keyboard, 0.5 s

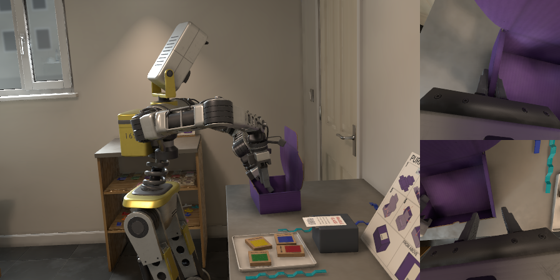R 174 445 1567, 14 99 1, 11 -1 -99, 50. L 217 538 1788, 53 85 3, 6 0 -100, 9. Base. Camera 565, -1 18 98, 100 6 0

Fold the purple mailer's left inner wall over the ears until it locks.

R> d6 r2 s104 k3 q32 j2 z20 L> d46 r1 s43 e2 x3
